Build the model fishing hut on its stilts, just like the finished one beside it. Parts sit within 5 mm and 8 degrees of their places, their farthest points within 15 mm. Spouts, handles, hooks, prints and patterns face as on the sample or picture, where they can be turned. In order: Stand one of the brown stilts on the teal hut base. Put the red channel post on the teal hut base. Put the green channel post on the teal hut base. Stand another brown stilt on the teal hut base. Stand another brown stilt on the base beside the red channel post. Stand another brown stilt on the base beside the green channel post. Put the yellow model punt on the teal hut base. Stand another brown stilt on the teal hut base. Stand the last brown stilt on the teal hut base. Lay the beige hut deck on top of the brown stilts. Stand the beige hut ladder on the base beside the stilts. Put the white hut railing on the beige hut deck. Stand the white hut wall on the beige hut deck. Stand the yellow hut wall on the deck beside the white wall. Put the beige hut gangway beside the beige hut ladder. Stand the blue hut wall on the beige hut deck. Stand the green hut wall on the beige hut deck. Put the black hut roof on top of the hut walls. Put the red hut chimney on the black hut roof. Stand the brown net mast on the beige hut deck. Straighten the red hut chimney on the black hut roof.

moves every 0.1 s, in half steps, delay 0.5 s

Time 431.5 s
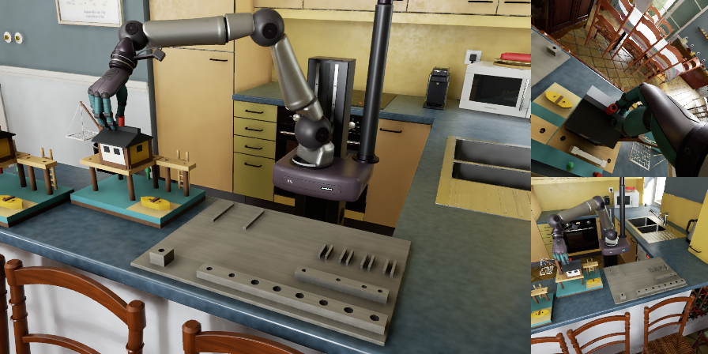C521 R408568515500600500457500410007t515535624i524557626m506558625r490540565l479539559e503509558

R507522511r500500497l500500498
R508522512
R509522515i497488496r500501497l500500498
R509520515
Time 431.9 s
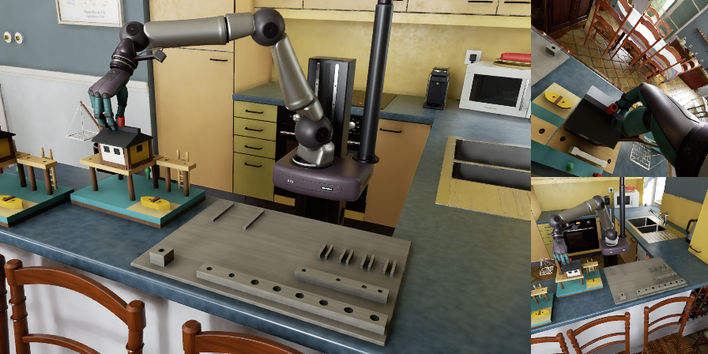C521 R408568515499600500457499410006t515536624i524557626m506557624r490540561l479540555e503508559

R507520513
Rm499491496r499501499l500501499
hold
hold
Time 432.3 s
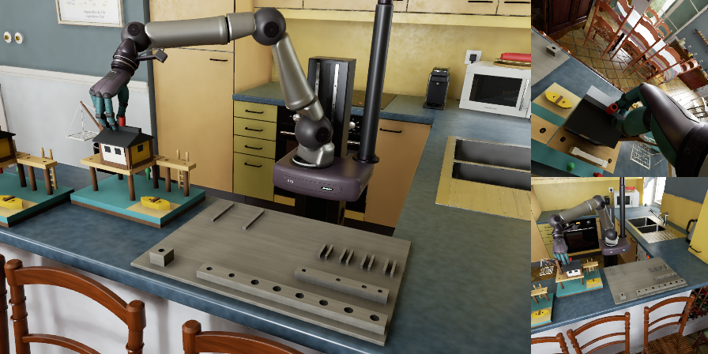C521 R409568515499600499457499410006t515536624i525557626m507558625r491540559l479540553e504508559

R504524511r500502499l500501499
R503528513
R504528514
R505528517
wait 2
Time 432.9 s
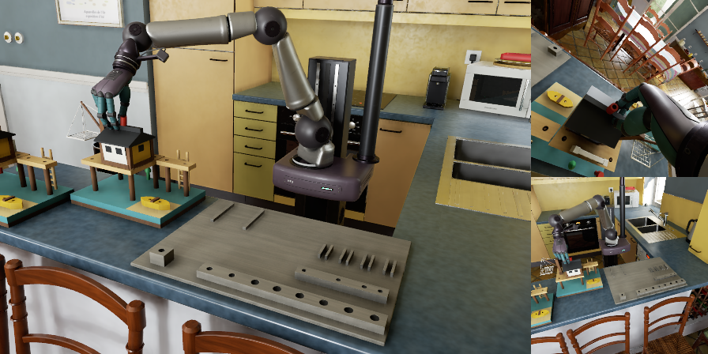C521 R409568516499600499457499410006t514537624i524558626m506559625r490542557l478541551e504508560

R501522508
R499516504
R497508503
R499500502
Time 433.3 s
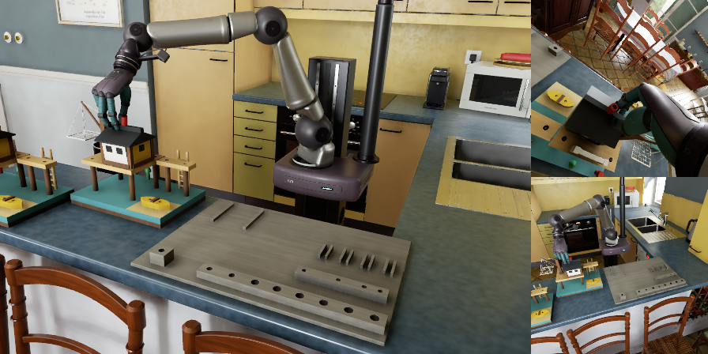C521 R410568516499600499457498410006t514537624i524558626m506559625r490543556l478542551e505507560

hold
R500500503
hold
hold
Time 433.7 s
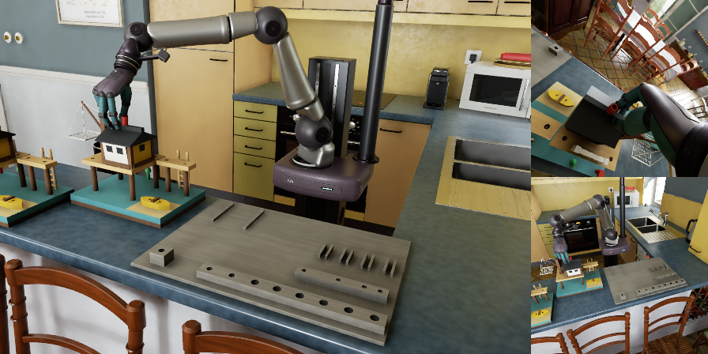C521 R410568517499600499457499410006t514537624i524557626m506558625r490543556l478542551e504508560

R502498504
R502494504500502500500
R503494505
R505494504499504502500
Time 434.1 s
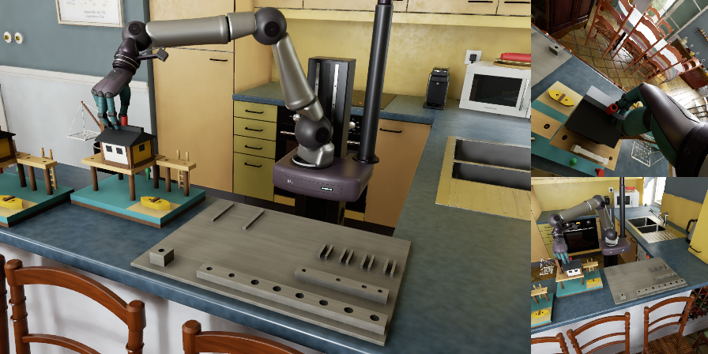C521 R409568517500600500457500410006t515536624i524557626m506558625r490543556l478542551e504508560

R505498504
R504502501
hold
R503504500
hold
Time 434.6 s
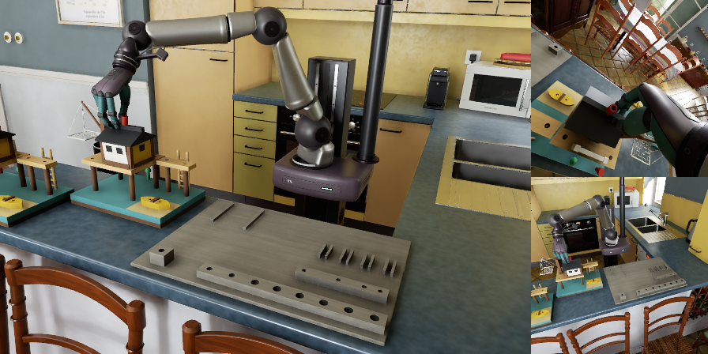C521 R409568517500600500457500410006t514536624i524557626m506558625r490543556l478542551e504508560

hold
hold
R502500501500504500500
R503500500500506500500
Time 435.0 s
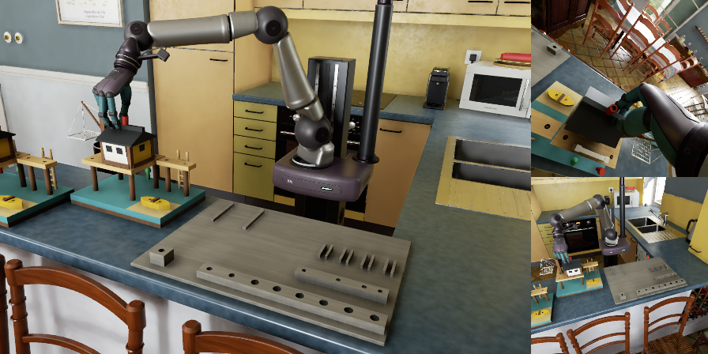C521 R410568517500600500455500410006t514536624i524557626m506558625r490543556l478542551e505507560

R503500500500508500500
R504500498500508500500
hold
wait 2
Rt503516495i498492497m499493497
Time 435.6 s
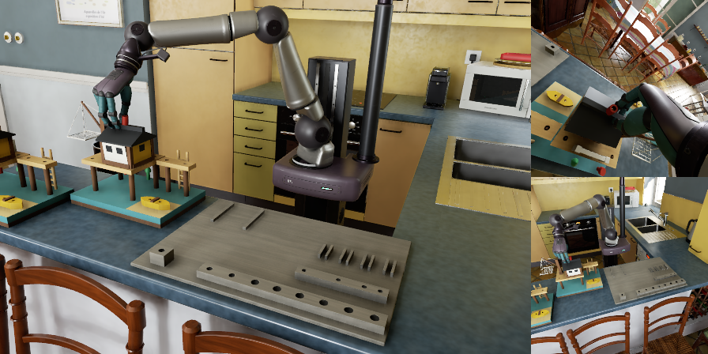C521 R410568517499600500453499411006t514536624i524557626m506558625r490543556l478542551e506507560

Rt501505498i499497499m500498499
Rt500499500i500501500m500501500
Rt500497500i500503500m500503500
Rt500496500i500505500m500505500
Rt501493500i500510499m500508500r500498504l500498504
Rt502495500i500507500m500504501r500499503l500499503
Ri500504500m500501500r500498507l501498506
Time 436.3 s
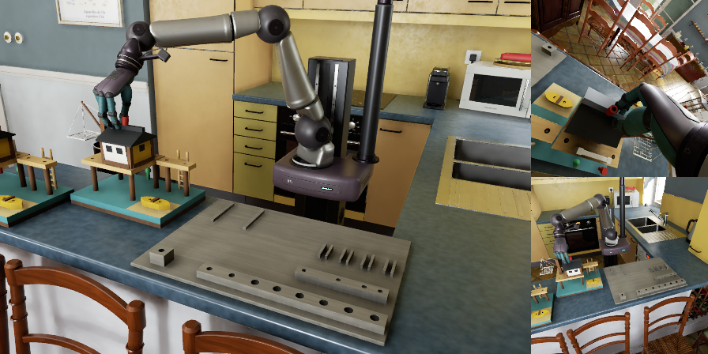C521 R410568517500600500451500413008t513535624i524557626m506559625r490543556l478542551e507507560

Rm500499500r500500504l501499503
R503496503i500499500r500500504l500500502
R503494503r500500502l500500502
R503486503r500500502
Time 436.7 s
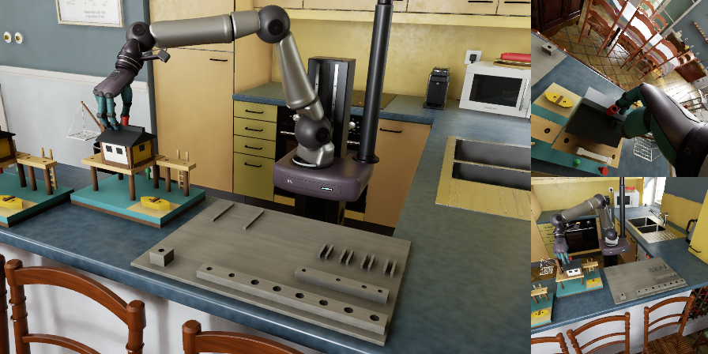C521 R410568517500600500451500413017t513531624i524562626m506564625r490543556l478541551e507507560

R502478501500498500500r500500502
R502468501500496500500r500500502l500500502
R502460501500494500500r500499501
R504454498500494500500r500499501
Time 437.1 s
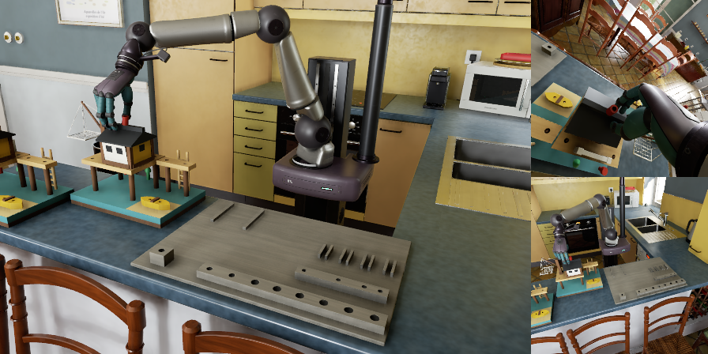C521 R410568517500600500451500413023t515528624i524566626m506566625r490541563l478540556e507506560

R505456494500494500500
R511468483l501500500
R514482473500496500500
R514492473
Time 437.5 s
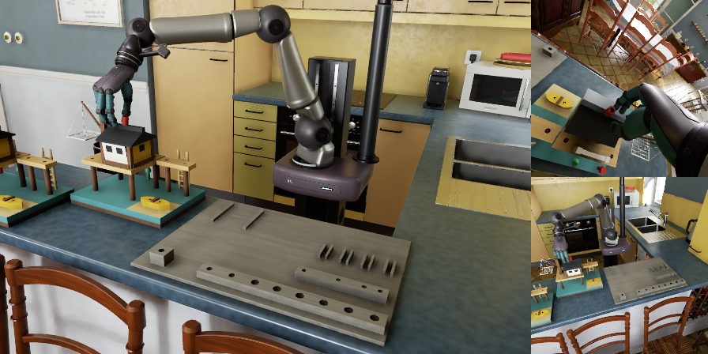C521 R410564517500600500452500412022t515528624i524565626m506566625r490541565l478539559e507507560

R511498480
hold
R505500497
hold
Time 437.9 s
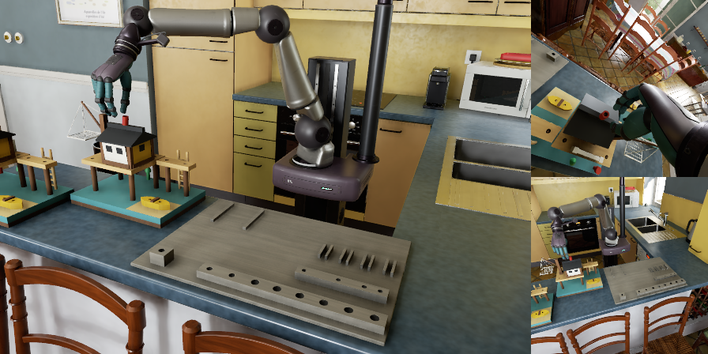C521 R411558515500600500455500411022t515528624i524565626m506566625r490540566l479539559e507507559

hold
R502500501
hold
hold
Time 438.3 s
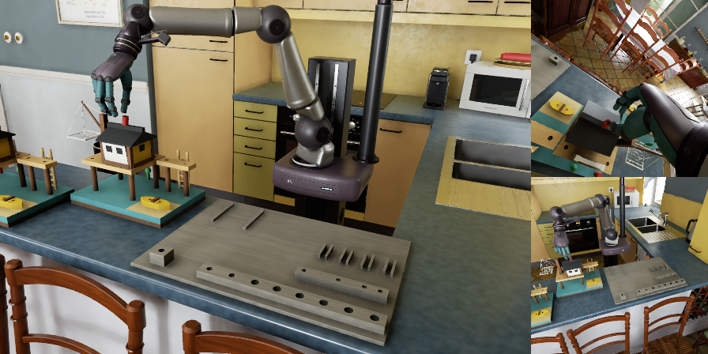C521 R412558512500600500456500410022t515528624i524565626m506566625r490540566l479539559e507507559

R503504503
R504508501
R502512501
R500514503
R499518504
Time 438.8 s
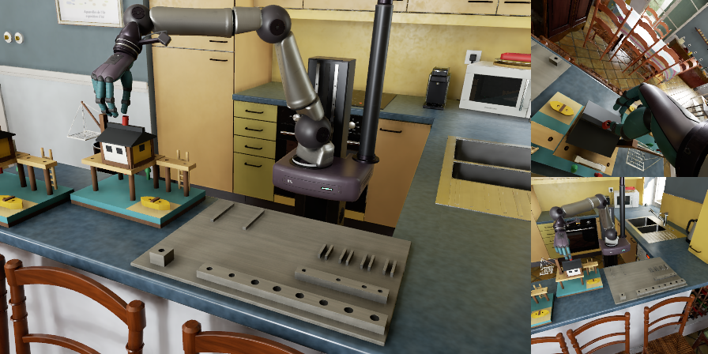C521 R412558511500600500456500410022t515528624i524565626m506566625r490540566l479539559e507506559

R499522504
R499522502
R499520502
R500512500
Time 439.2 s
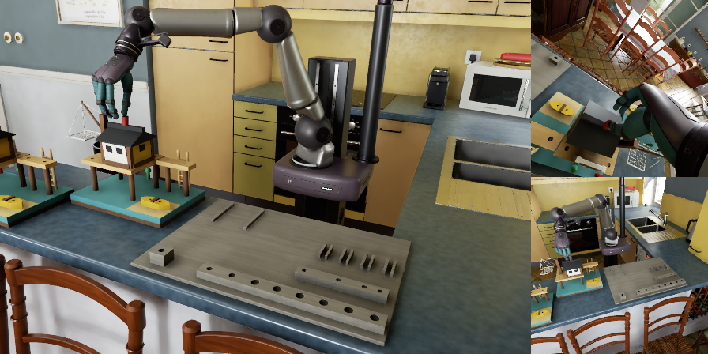C521 R413559511499600500455500410022t515528624i524565626m506566625r490540566l479539559e507506559

R500504500
R500500500
R500494500
R500488500
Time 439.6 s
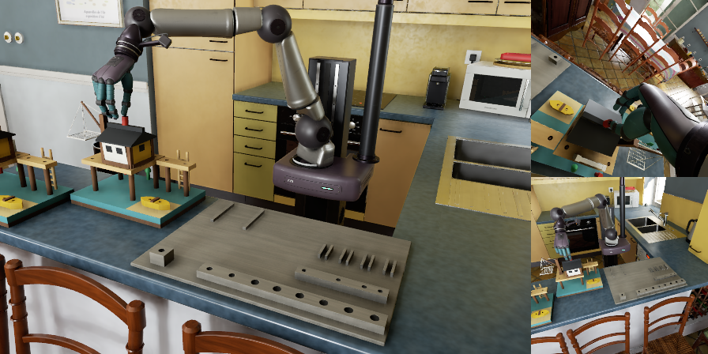C521 R412559512499600500455500411021t515529624i524565626m506566625r490540566l479539559e507506559

R502482501
R502482501
R503486503
hold
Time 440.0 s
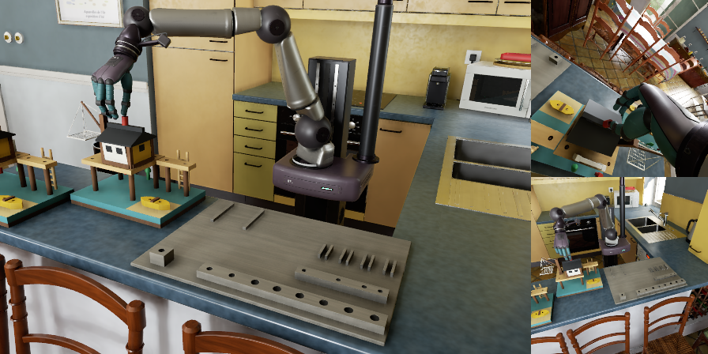C521 R412559512500600500456500410022t515528624i524565626m506566625r490540566l479539559e507507559

hold
hold
hold
R504488508500502500500t500489500i500512500m500512500
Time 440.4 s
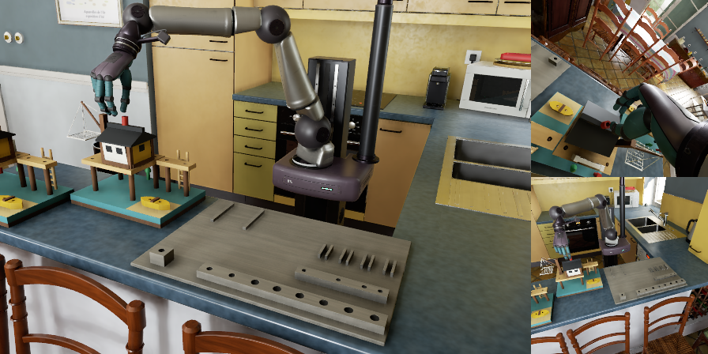C521 R412557511500600500456500410022t515528624i524565626m506566625r490540566l479539559e507507559

R508480519500504500500t500482500i500519500m500519500
R511472537500508500500t500483500
R517470555500510500500
R522470575500514500500
R526472588500518500500
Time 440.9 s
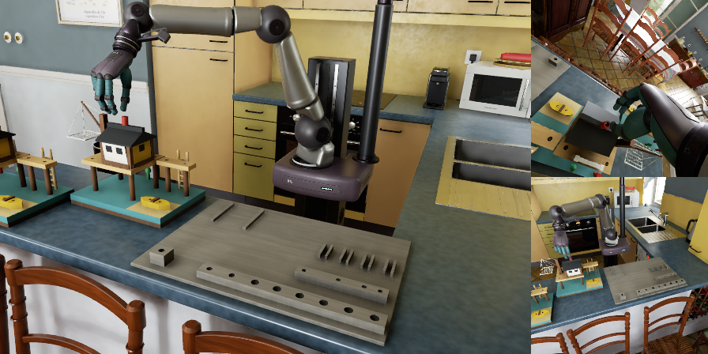C521 R412556512500600500455500411026t515526624i524567626m506568625r490540566l479539559e507507559

R530476599500520500500
R530482602500522500500
R530488596500520500500
R526496585500518500500
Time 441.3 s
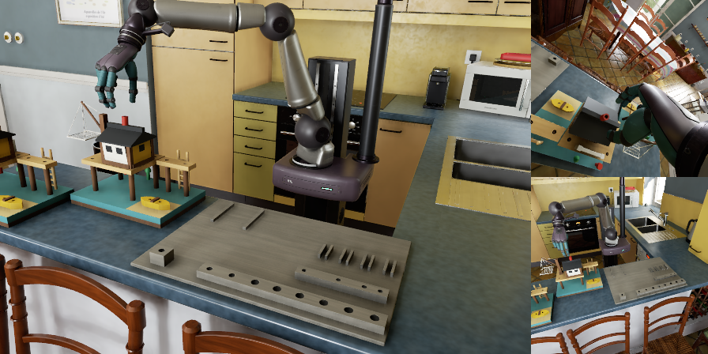C521 R414552518500600500452500413059t515510624i524584626m506584625r490540566l479539559e510505561

R521504566500512500500
R515510548501508498500
R509512528501506498500
R504508514
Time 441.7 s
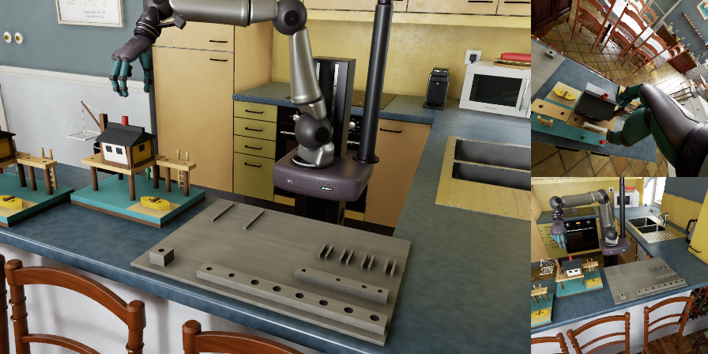C521 R419548536500600500440500420060t515509624i524584626m506584625r490540566l479539559e521500568

R502506504
R502502501
hold
hold
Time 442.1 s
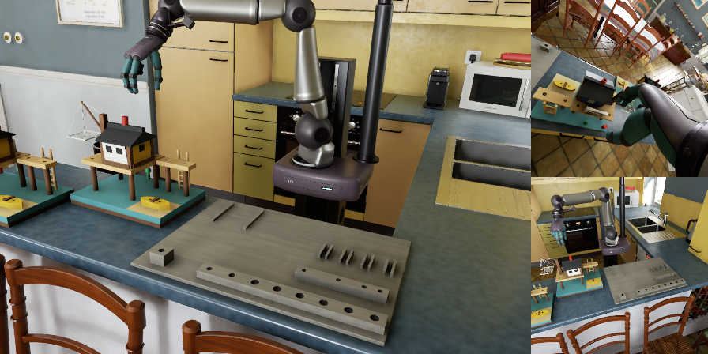C521 R422549545500600500436500423060t515509624i524584626m506584625r490540566l479539559e524499570

hold
hold
hold
hold
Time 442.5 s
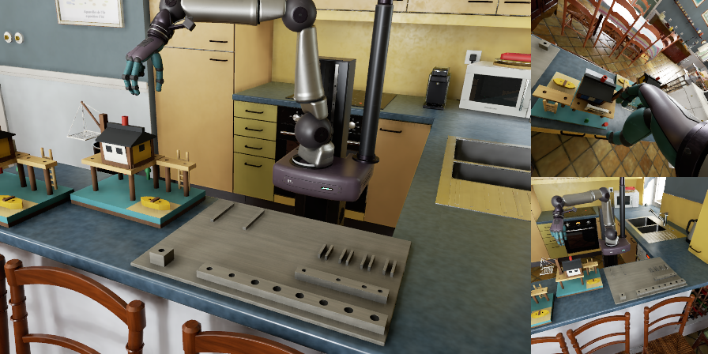C521 R422550546500600500435500424060t515509624i524584626m506584625r490540566l479539559e525499570

hold
hold
hold
hold
